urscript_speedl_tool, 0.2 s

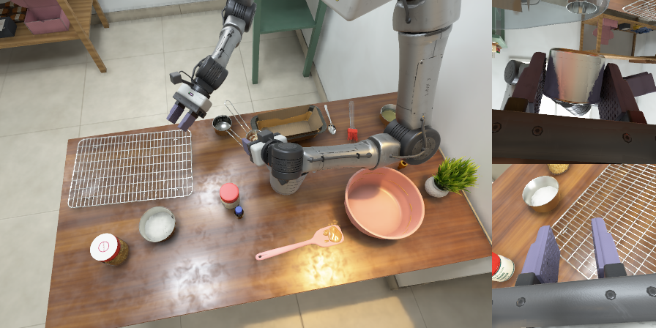R -203 702 494, -57 37 -73, -78 3 63, 36. L 24 716 436, -39 61 69, -89 -8 -44, 54. Base. Camera 896, -1 89 45, 100 1 0

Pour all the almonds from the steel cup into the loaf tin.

speedl(in_tool([0.000, 0.000, 0.000, 0.00, 0.00, 0.00]), a=5) # right
rq_move(158) # right
speedl(in_tool([-0.084, -0.174, 0.113, 0.57, 0.03, 0.78]), a=5) # left
rq_move(136) # left
set_base([0.000, 0.000, 0.00])
